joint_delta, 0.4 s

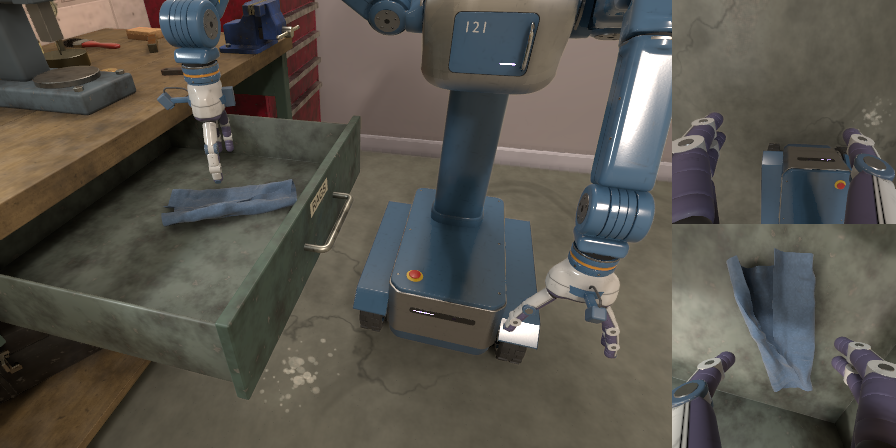R joints 151 46 93 133 57 -23, 508 -462 736, 0 1 -100, -90 -43 -1, 109, tips 0 -64 146, 12 63 147, -12 62 147. L joints 113 -7 82 6 -26 92, 589 176 539, 5 -1 -100, 1 -100 1, 126, tips 0 75 145, 12 -74 147, -12 -74 147. Torso joints 484. Camera 1103 -30 1085, -76 -26 -59, -30 95 -3

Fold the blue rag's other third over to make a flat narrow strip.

R495511503493488444475t500510500i500484500m500481500
